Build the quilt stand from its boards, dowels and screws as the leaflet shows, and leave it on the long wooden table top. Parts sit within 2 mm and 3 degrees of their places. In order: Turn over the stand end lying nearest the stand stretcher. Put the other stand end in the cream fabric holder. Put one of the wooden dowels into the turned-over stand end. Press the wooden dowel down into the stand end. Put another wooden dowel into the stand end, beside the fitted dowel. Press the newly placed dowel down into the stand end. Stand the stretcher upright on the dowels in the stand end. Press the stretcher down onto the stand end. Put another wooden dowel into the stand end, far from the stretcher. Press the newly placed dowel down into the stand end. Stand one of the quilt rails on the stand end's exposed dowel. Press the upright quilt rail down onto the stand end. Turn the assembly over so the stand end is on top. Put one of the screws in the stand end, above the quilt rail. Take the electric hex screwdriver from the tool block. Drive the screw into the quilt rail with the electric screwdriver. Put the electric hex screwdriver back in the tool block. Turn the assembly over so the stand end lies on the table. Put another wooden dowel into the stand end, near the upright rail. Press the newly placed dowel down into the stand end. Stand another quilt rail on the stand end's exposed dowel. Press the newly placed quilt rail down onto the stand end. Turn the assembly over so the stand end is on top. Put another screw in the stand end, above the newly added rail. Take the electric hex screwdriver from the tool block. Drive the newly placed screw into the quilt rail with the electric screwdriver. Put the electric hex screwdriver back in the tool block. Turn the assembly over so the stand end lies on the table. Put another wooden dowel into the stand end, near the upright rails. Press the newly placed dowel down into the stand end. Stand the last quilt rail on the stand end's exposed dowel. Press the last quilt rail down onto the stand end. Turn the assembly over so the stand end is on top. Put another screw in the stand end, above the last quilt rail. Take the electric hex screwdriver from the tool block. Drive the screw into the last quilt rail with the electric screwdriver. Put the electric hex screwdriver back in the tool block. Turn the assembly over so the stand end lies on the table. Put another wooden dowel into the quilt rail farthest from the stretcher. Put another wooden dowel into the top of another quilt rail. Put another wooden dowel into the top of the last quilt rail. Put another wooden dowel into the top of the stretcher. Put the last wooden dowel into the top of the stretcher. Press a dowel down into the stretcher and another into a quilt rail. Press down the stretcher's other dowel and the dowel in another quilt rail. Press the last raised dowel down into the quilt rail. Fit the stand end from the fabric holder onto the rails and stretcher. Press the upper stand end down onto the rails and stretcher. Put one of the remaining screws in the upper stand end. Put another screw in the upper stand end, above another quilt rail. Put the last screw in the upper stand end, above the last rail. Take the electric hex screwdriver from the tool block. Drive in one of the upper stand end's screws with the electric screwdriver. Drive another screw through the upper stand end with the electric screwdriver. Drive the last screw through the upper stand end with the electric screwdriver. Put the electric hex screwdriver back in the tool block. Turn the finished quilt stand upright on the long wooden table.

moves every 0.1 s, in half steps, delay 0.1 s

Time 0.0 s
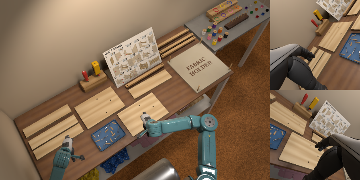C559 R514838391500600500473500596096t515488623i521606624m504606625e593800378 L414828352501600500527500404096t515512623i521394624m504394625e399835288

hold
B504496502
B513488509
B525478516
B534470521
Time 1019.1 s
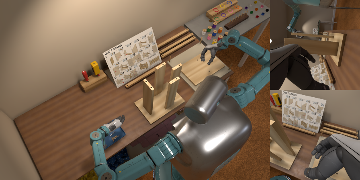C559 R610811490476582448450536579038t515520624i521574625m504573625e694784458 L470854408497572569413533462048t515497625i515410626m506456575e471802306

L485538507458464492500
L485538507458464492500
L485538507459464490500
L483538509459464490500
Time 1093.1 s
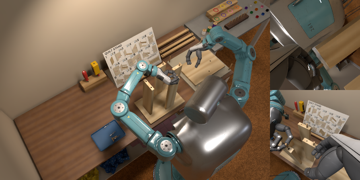C559 R583788467489582444438538569038t515520624i521574625m504573625e660785482 L562797453588520543457495590000t520462606i519446608m506455563e481789392

hold
hold
L504500502498498496500i501512491
L508500503497498494500
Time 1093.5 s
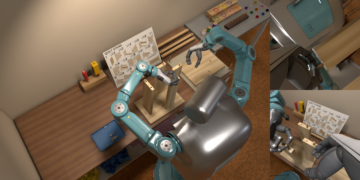C559 R583788467489582444438538569038t515520624i521574625m504573625e660785482 L562797453588520543457495590000t519463606i521446608m506455563e481789391

hold
hold
L500506500
L500510500
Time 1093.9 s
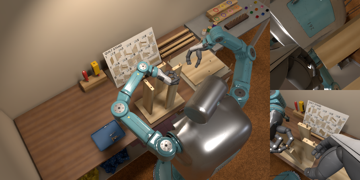C559 R583788467489582444438538569038t515520624i521574625m504573625e660785482 L563797453588518543456498590000t519463606i519446608m506455563e481790392

L500508500
hold
L498502500
hold
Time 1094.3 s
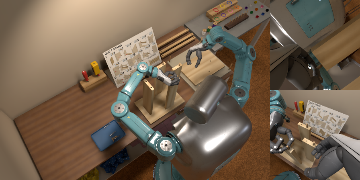C559 R583788467489582444438538569038t515520624i521574625m504573625e660785482 L563798453588518543456497590000t519463606i519446608m506455563e481791392

L498502500
L500502500
hold
hold
L500508500
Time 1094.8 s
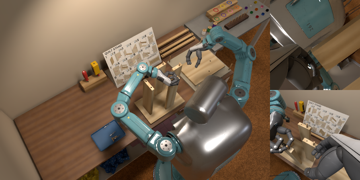C559 R583788467489582444438538569038t515520624i521574625m504573625e660785482 L563798453588518543456497590000t519463606i519446608m506455563e481791391

L500512500e500498500
hold
hold
hold
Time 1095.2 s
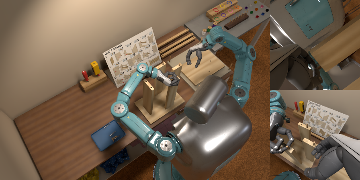C559 R583788467489582444438538569038t515520624i521574625m504573625e660785482 L563799453588518543456497590000t519463606i519446608m506455563e481790391

L500500500500500500500
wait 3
L500502500t501494498i502507495
L500504500t500499499i500501499
L500508500t500501500i500499500
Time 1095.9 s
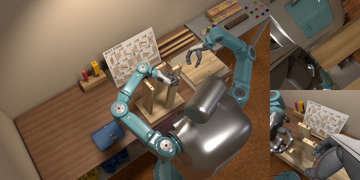C559 R583788467489582444438538569038t515520624i521574625m504573625e660785482 L563799453588518543456497590000t519463606i520446608m506455563e481790391

Lt500502500i499499500
L502504502t500502500i499498500
Lt500503501i499497500
Lt500505501i499493500m500501503
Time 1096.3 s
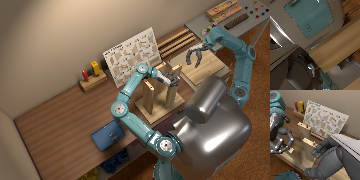C559 R583788467489582444438538569038t515520624i521574625m504573625e660785482 L563800453588518543456497590000t518465606i519444608m506455563e481791391

Lt500504500m500501507
Lt500501500m500501509
Li500499500
Lt499500500m500500502
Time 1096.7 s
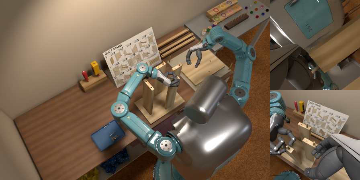C559 R583788467489582444438538569038t515520624i521574625m504573625e660785482 L563800453588518543456497590006t518468607i518438608m506457570e481791391

Lm500500502
Lm500500502
hold
L498496500m500500502
L496486498
L492476495
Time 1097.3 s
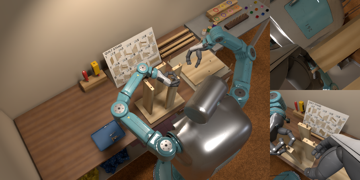C559 R583788467489582444438538569038t515520624i521574625m504573625e660785482 L563800453588518543456497590006t517468607i518438608m506457574e481790391

L489466493
L487466493
L490478497
L496494500
